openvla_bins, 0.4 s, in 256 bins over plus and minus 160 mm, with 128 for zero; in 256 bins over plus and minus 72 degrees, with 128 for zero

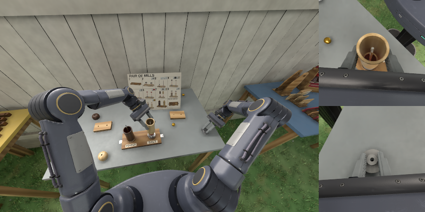R 331 170 757, -61 75 26, -52 -63 58, 23. L -55 111 637, 57 78 23, -59 59 -55, 51. Base. Camera 697, 0 -68 -73

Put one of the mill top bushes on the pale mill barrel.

129 128 128 128 128 128 0 128 130 130 128 128 128 95 128 128 128
